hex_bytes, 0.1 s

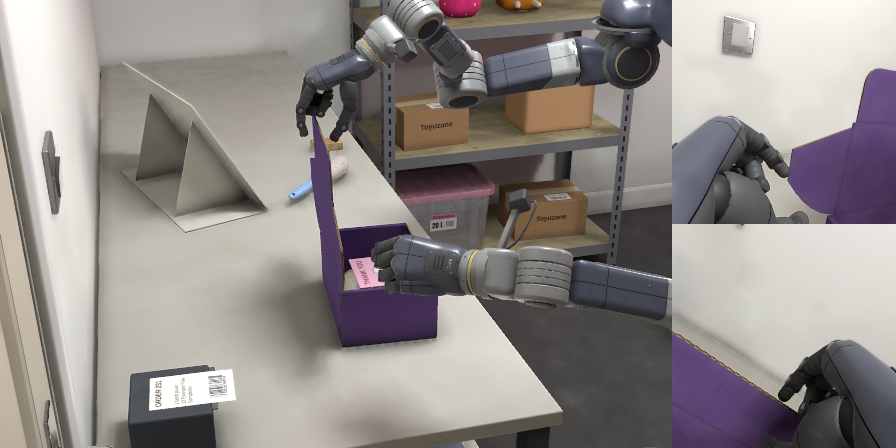R -41 475 1407, -24 97 -3, -96 -24 -14, 21, tips 15 22 124, 15 71 125, 6 44 74, -10 40 66, -21 39 60. L 64 590 1160, -38 53 76, 89 42 15, 20, tips 15 -22 124, 16 -71 125, 6 -43 74, -10 -40 66, -22 -39 60. Base. Camera 792, -1 41 91, 100 3 0

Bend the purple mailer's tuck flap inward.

800800800800800800C828008008008008008008008008008008008008008008007F17D480481187D73FC93800800800800800800800800800800800800800800800800800800
